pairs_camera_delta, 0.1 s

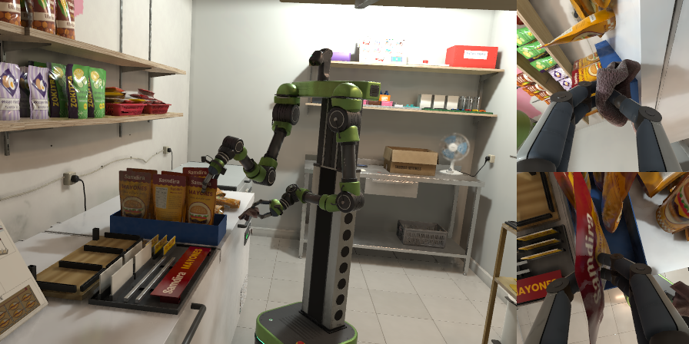R -239 75 1831, -47 84 26, 28 -14 95, 0, tips 0 -12 147, 12 1 145, -12 -1 143. L -24 189 2069, -98 4 -20, 10 96 -26, 0, tips 0 11 145, 12 -7 147, -12 -5 147. Base. Camera 1477, 6 -98 -17

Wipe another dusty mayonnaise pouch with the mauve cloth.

R: position x=+6 y=-18 z=-7 rotation rx=+1.0 ry=+0.4 rz=+1.1 thumb thumb_x=+0 thumb_y=+23 thumb_z=-12 index index_x=+0 index_y=-12 index_z=-6 middle middle_x=+0 middle_y=-12 middle_z=-4 | L: position x=+0 y=+0 z=+0 grip=-1 thumb thumb_x=+0 thumb_y=-22 thumb_z=-11 index index_x=+0 index_y=+20 index_z=-10 middle middle_x=+0 middle_y=+18 middle_z=-9 | base forward=+0 left=+0 turn_left=+0.0
